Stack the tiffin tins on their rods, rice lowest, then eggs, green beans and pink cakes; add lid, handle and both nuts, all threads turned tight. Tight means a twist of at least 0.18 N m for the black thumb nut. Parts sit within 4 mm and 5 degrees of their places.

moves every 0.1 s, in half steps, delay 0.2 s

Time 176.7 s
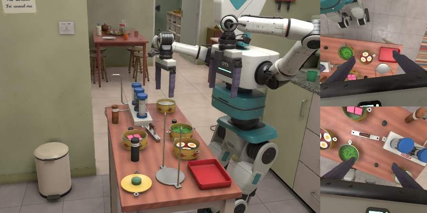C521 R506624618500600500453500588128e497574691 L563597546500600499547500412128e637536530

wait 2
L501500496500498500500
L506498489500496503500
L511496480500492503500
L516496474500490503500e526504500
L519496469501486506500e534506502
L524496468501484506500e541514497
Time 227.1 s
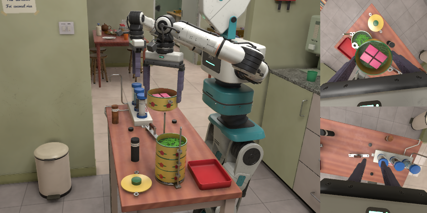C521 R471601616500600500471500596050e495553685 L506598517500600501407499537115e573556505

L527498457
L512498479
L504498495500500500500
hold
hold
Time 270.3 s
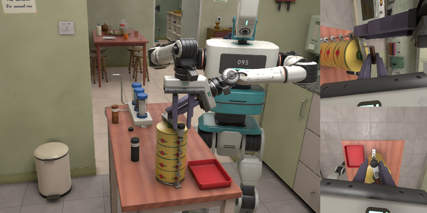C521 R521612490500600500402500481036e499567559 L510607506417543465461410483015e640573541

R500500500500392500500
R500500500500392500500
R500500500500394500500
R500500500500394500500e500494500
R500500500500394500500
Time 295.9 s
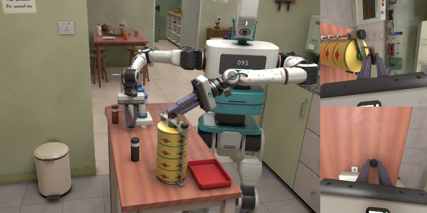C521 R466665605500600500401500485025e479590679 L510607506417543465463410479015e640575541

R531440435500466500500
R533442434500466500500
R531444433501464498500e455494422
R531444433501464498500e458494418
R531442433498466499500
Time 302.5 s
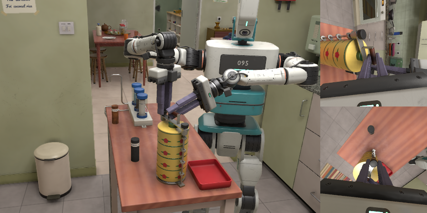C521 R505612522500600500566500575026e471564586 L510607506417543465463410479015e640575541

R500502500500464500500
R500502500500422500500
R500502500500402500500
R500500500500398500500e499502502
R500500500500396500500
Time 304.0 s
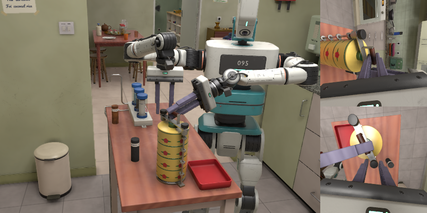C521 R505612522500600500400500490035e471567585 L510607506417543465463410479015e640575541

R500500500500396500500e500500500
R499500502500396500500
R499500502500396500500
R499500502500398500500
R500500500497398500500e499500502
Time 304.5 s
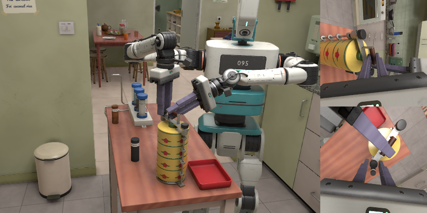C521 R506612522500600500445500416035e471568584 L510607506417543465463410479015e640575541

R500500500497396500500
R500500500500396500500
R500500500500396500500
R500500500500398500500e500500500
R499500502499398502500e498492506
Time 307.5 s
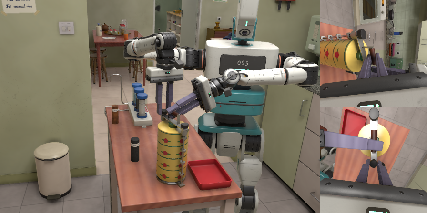C521 R505612522500600500405500469026e471565585 L510607506417543465463410479015e640575541

R501500498500602500500
R501500498498602499500
R501500498498604499500e499494504
R500500500500604500500
R500500500498602499500
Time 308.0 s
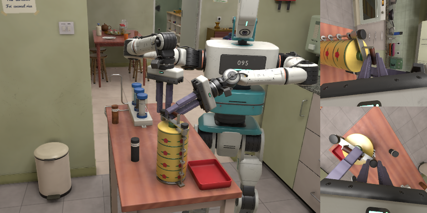C521 R505612522500600500422500563026e471564586 L510607506417543465463410479015e640575541

R500500500498602499500e500492503
R500500500498604499500
R500500500498604499500
R500500500498604499500
R500500500498600499500e500492503
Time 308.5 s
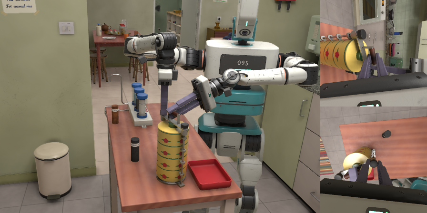C521 R505612522500600500510500600026e471562587 L510607506417543465463410479015e640575541

R500500500498568499500
R500500500498526499500
hold
R500500500500500500500
hold
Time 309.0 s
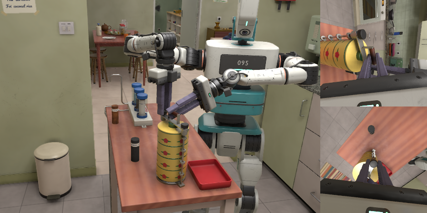C521 R505612522500600500564500576026e471561587 L510607506417543465463410479015e640574541

R500500500500500500510
hold
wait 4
R500500500500498500500
R500500500500464500500
R499500502500422500500
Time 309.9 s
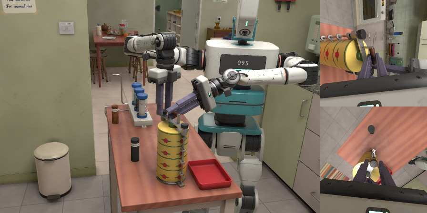C521 R505612522500600500564500577036e471561587 L510607506417543465463410479015e640574541

R499500502500402500500e499504502
R502500501500398500500
R502498501500398500500
R500500500500396500500
R498500499500396500500e499502502
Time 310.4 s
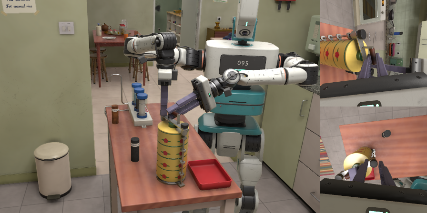C521 R505612522500600500492500600036e471562587 L510607506417543465463410479015e640575541

R499500502500398500500
R500498500500398500500
R499500502500398500500
R500500500500396500500e499502502
R500500500500396500500
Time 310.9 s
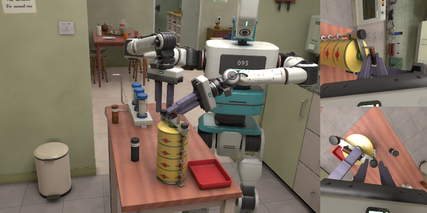C521 R505612522500600500417500556036e471564586 L510607506417543465463410479015e640575541

R500498500499398502500
R500500500497398500500
R499500502500396500500e499502502
R499500502500396500500
R500500500500398500500
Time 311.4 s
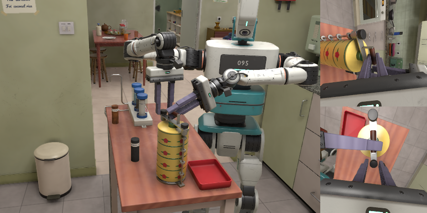C521 R505612522501600499412500453036e471566586 L510607506417543465463410479015e640574541

R499502502499398502500
R500498500499398502500e500500500
R502500501500398500500
R502500501500396500500
R500500500500396500500
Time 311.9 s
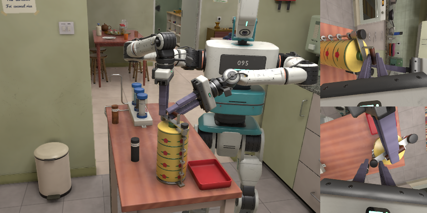C521 R505612522500600500491500400036e471567585 L510607506417543465463410479015e640574541

R500498500500398500500e500500500
R500500500500398500500
R499500502497396500500
R499500502498396499500
R499500502500398500500e501498498
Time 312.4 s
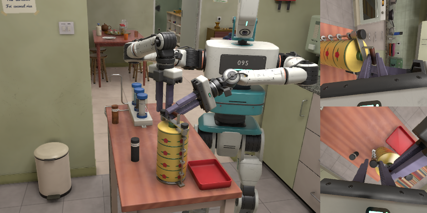C521 R505612522500600500578500438036e471568584 L510607506417543465463410479015e640574541

R501500498499400502485
R500498500499424502500
R499500502500456500500
R500500500501488498500
R500500500500516500500
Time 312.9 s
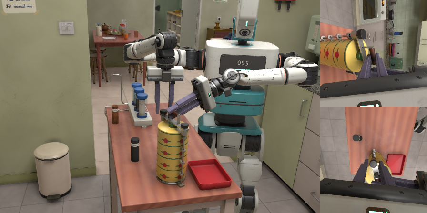C521 R505612522500600500599500517036e471569584 L510607506417543465463410479015e640574541

R500500500500550500500
R500500500501584498500e499494504
R500500500500600500494
R500500500500604500500
R500500500500604500500
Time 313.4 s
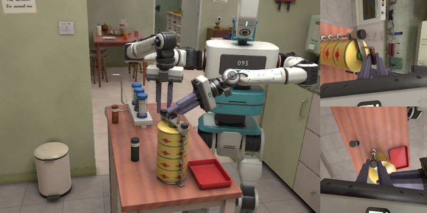C521 R505612522500600500597500474026e471568584 L510607506417543465463410479015e640574541

R500500500500602500500e499492504
R500500500500602500500
R500500500500604500500
R499500502500604500500
R499500502500604500500e499494504
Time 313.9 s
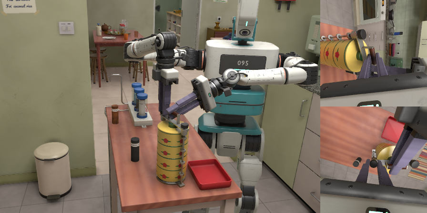C521 R505612522500600500531500405026e471567585 L510607506417543465463410479015e640574541

R499500502500604500500
R499500502500602500500
R499500502500602500500e499494504
R499500502500604500500
R499500502500604500500
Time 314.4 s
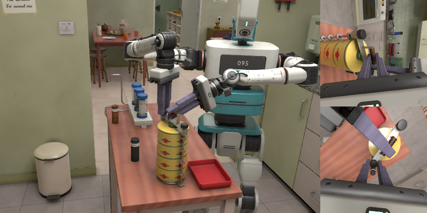C521 R505612522500600500438500422026e471566585 L510607506417543465463410479015e640574541

R499500502500604500500e498494506
R500500503500604500500
R500500503500602500500
R502500501501602498500
R502500501501604498500e500492503
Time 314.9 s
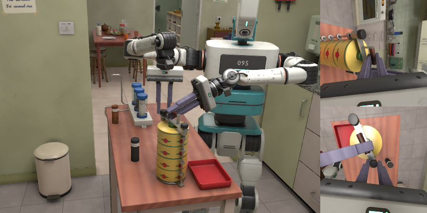C521 R505612522500600500400500510026e471565586 L510607506417543465462410479015e640574541

R502500501500604500500
R502502501498604499500
R502502501498604499500e499494504
R500502500500604497500
R500502500500604497500
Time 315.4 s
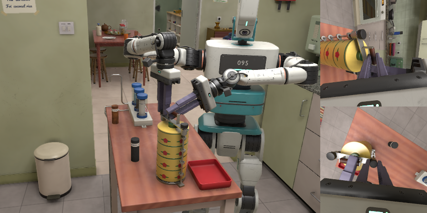C521 R505612522500600500453500588026e471563586 L510607506417543465462410479015e640574541

R500502500500604500500
R501502498500604500500e502492501
R501502498500602500500
R501502498500570500500
R500502500500528500500
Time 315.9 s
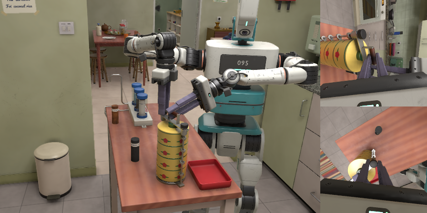C521 R505612522500600500547500588026e471562587 L510607506417543465462410479015e640574541

hold
hold
R500502500500500500510
hold
hold
hold
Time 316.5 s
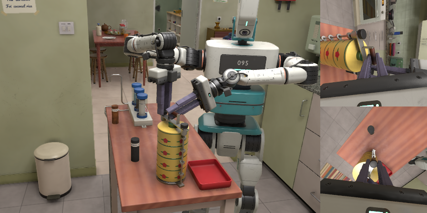C521 R505612522500600500565500576026e471561587 L510607506417543465462410479015e640574541

hold
hold
R500498500498484499500
R500498500498442499500
R500500500500406500500e501500498
R500500500500394500500
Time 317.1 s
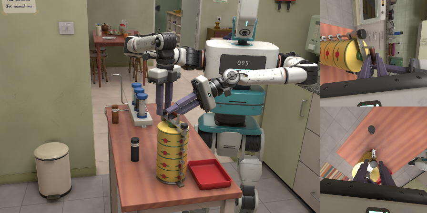C521 R505612522500600500561500579036e471562587 L510607506417543465462410479015e640574541

R500498500500392500500
R500500500499392502500
R500500500499392502500e500500500
R500500500500392500500
R500498500500392500500
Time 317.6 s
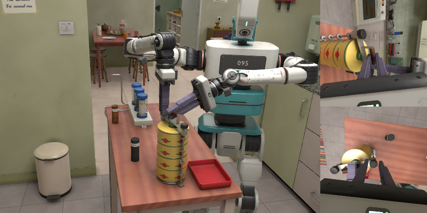C521 R505612522501600499469501595036e471563587 L510607506417543465462410479015e640574541

R500500500500392500500
R500500500499392502500e500500500
R500500500499392502500
R500498500500394500500
R500500500500394500500
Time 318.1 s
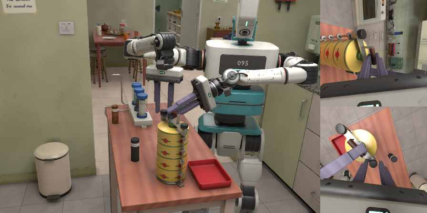C521 R505612522501600500402501522036e471564586 L510607506417543465462410479015e640574541

R500500500499404502484
R499500502499436502500
R500500500500468500500
hold
R500500500500498500500
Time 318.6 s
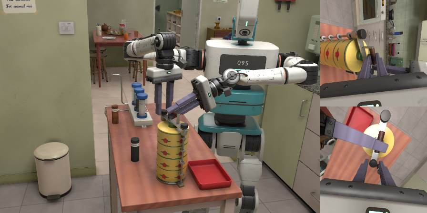C521 R505612522500600500421500439036e471566586 L510607506417543465462410479015e640574541

hold
hold
R500500500499500502493
R500500500499500502504
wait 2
R500500500500514500500e500492503
R500500500500530500500
R500500500500554500500
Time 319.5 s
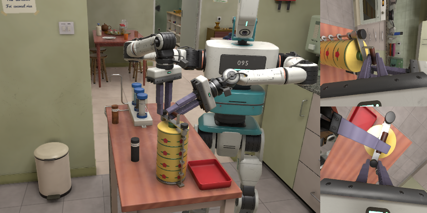C521 R505612522501600500424501435025e471566585 L510607506417543465462410479015e640574541

R499500502500570500500
R499500502500560500500
R500500500500540500500
R500500500500530500500
R500500500500530500500
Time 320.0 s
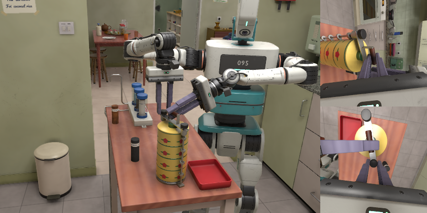C521 R505612522501600500402501478025e471565586 L510607506417543465462410479015e640574541

R499500502500530500500
R499500502500528500500e500492503
R499500502500528500500
R500500500500528500500
R500500500502530501500
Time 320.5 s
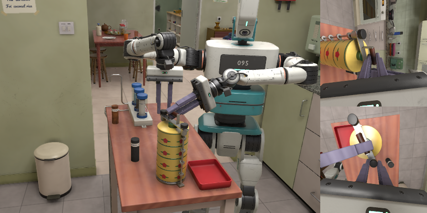C521 R505612522501600499400501505025e471565586 L510607506417543465462410479015e640574541

R500500500500530500500
R497500500500528500500
R497500500500528500500
R499500502500530500500
R500500500500530500500
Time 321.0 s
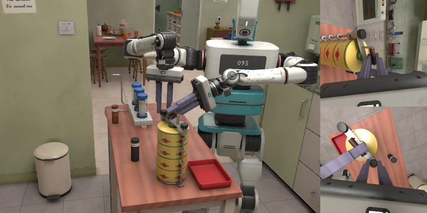C521 R505612522500600500405500531025e471564586 L510607506417543465462410479015e640574541

R498500499500528500500
R498500499500528500500
R497500500500530500500
R497500500500534500500e500492503
R497500500500552500500
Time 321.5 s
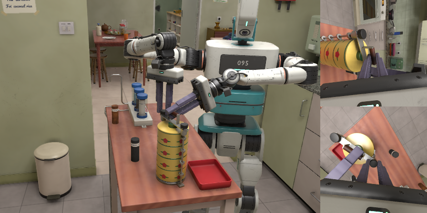C521 R505612522500600500416500555025e471564586 L510607506417543465462410479015e640574541

R498500499500574500500
R498500499500584500500
R499500502500582500500
R500500500500490500500 L500500500500500500500
hold
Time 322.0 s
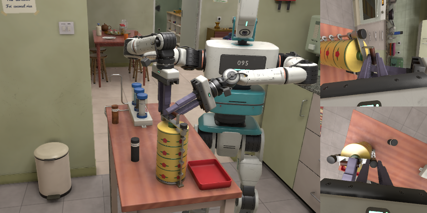C521 R505612522500600500454500589026e471563586 L510607506417543465462410480015e640574541

hold
hold
hold
R502500501500516500500
R502500501500534500500
R500500500500538500500e500492503
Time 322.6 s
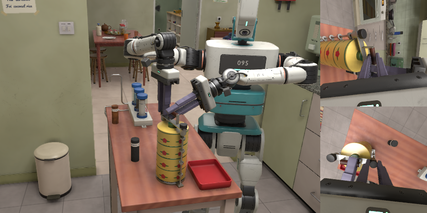C521 R505612522500600500451500587025e471564586 L510607506417543465462410480015e640574541

R500500500500532500500
R501500498500520500500
hold
hold
R500500497500504500515
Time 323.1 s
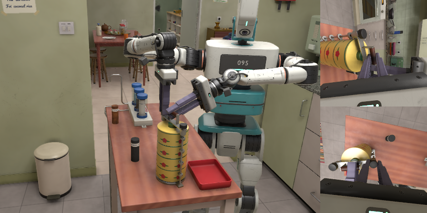C521 R505612522500600500474500597025e471563586 L510607506416543466462410480015e640574541

hold
hold
hold
hold
hold
hold
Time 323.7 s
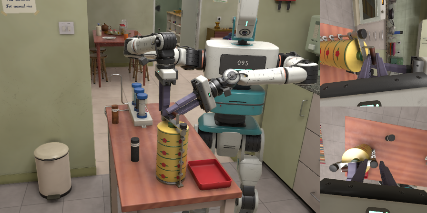C521 R505612522500600500476500597040e471563586 L510607506416543466462410480015e640574541

hold
R499482502 L500500500500498500515
R499464502
R493452497
R480448489500500500520 L503498500
R462448480e515470494 L516492505
